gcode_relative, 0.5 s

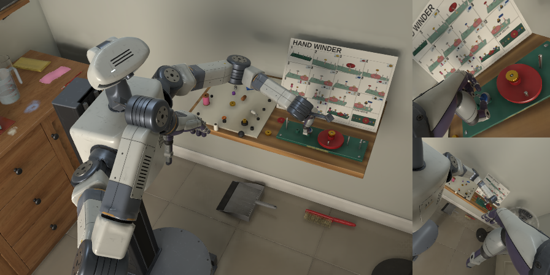R 299 -118 458, -1 0 -100, 18 98 0, 96, tips 15 -12 123, 21 106 124, 4 106 125, -13 107 122, -28 104 102. L 536 463 47, -1 4 -100, -11 -99 -4, 14, tips 18 -26 107, 18 -67 108, 6 -44 67, -10 -41 60, -21 -40 54. Base. Camera 680 -744 1186, -32 64 -70, 93 36 -9

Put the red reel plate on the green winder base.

T2 G91 G1 X-23.5 Y16.5 Z40.6 A-0.4 B-1.5 C-7.7 S25.5
T2 M100 (thumb) -1.9 7.8 0.2
T2 M100 (index) -2.0 -7.9 0.0
T2 M100 (middle) 0.0 0.8 6.3
T2 M100 (ring) 0.2 0.4 4.0
T2 M100 (little) -0.6 1.1 4.1
